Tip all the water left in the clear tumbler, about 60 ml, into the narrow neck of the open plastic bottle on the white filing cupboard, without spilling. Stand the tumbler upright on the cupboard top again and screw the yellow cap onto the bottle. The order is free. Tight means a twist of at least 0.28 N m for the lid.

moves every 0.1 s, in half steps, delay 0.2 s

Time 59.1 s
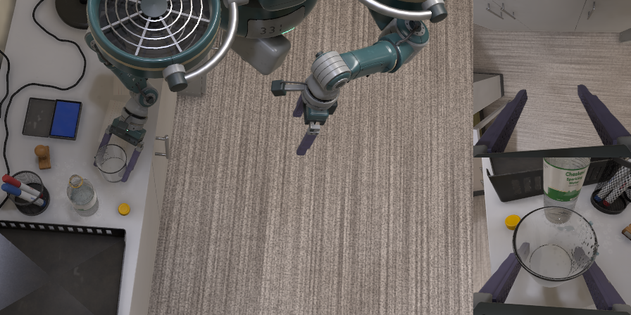C570 R445956402462564433413500549074e449867455 L555855392489599489496511599080e603816428

R500500500
hold
hold
R507490510
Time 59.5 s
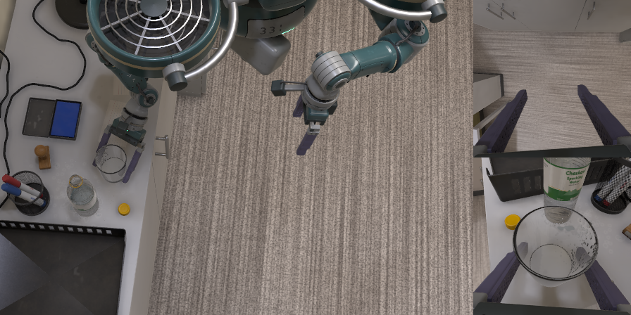C570 R445956402463564433413500549080e449867455 L555855392489599489496511599080e603816428

R512478522
R517468533
R521464538500502500500
R528460540500506500500
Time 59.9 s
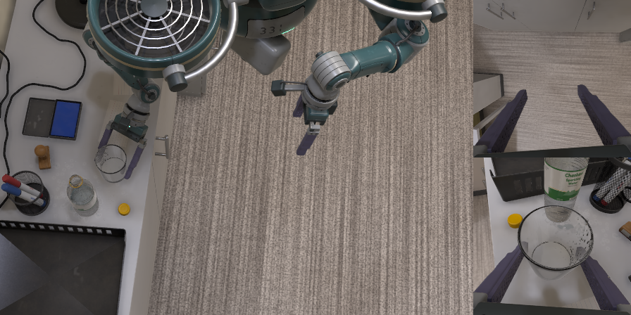C570 R447954405463564433413500549080e448866456 L555855392489599489496511599080e603816429

R534460534500510500495
R553464520501518499500
R574474501503526497495e538532503
R585490472502528496500
